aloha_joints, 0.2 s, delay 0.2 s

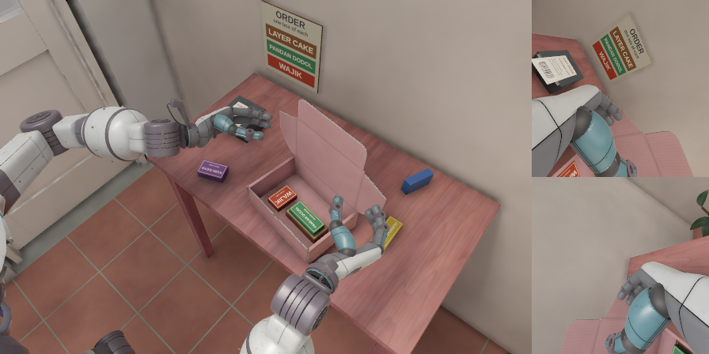R joints 57 16 1 126 25 -72 114, 801 -208 248, 69 73 2, 66 -61 -44, 69, tips 21 13 153, 30 103 155, 6 102 155. L joints 86 54 -52 126 20 -59 162, 797 125 240, 64 -77 -8, -69 -61 39, 83, tips 22 -6 153, 30 -110 155, 6 -109 154. Torso joints 326. Base. Camera 418 -441 964, 33 49 -81, 78 -62 -6
[1.507, 0.943, -0.902, 2.204, 0.351, -1.022, 2.836, 0.70, 0.022, -0.006, 0.153, 0.030, -0.110, 0.155, 0.006, -0.109, 0.154, 1.001, 0.286, 0.023, 2.192, 0.428, -1.254, 1.986, 0.58, 0.021, 0.013, 0.153, 0.030, 0.103, 0.155, 0.006, 0.102, 0.155, 0.326, 0.000, 0.000, 0.000]

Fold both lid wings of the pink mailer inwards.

[1.407, 0.890, -0.793, 2.210, 0.282, -1.051, 2.900, 0.70, 0.021, -0.006, 0.153, 0.030, -0.110, 0.155, 0.006, -0.110, 0.154, 1.001, 0.286, 0.022, 2.192, 0.427, -1.254, 1.986, 0.58, 0.021, 0.013, 0.153, 0.030, 0.103, 0.155, 0.006, 0.102, 0.155, 0.326, 0.000, 0.000, 0.000]
